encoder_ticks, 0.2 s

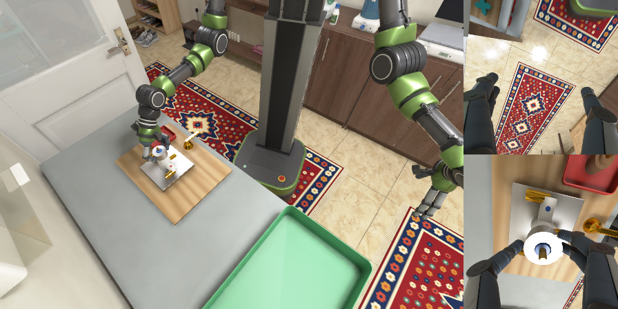R joints 11 14 77 8 -51 168, 613 -308 127, 0 0 -100, -100 2 0, 54, tips 0 -36 144, 12 35 146, -12 36 147. L joints 41 33 50 -27 -112 -45, 442 593 139, 0 0 -100, -100 0 0, 126, tips 0 75 145, 12 -74 147, -12 -74 147. Torso joints 773. Base. Camera 973 209 828, -53 -28 -80, -41 91 -5
2169,2203,2922,2136,1469,3959,54,0,-36,144,12,35,146,-12,36,147,2513,2419,2616,1741,768,1541,126,0,75,145,12,-74,147,-12,-74,147,773,0,0,2048

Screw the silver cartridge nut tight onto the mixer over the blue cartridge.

2182,2208,2917,2216,1448,3829,54,0,-35,144,12,36,146,-12,36,147,2513,2419,2616,1741,768,1541,126,0,75,145,12,-74,147,-12,-74,147,773,0,0,2048
